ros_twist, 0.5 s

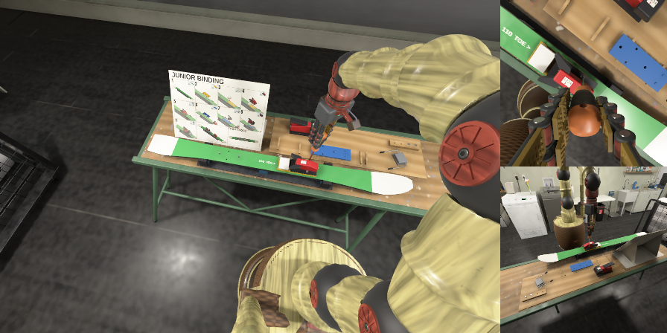R 499 22 251, 0 -2 -100, 60 -80 1, 31. Base. Camera 39 201 873, 46 6 -89, 14 -99 0

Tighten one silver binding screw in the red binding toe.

twist: {linear: {x: -0.002, y: 0.000, z: 0.000}, angular: {x: 0.01, y: 0.01, z: 2.14}}
gripper: {position: 0.022}
cmd_vel: {linear: {x: 0.000, y: 0.000}, angular: {z: 0.000}}
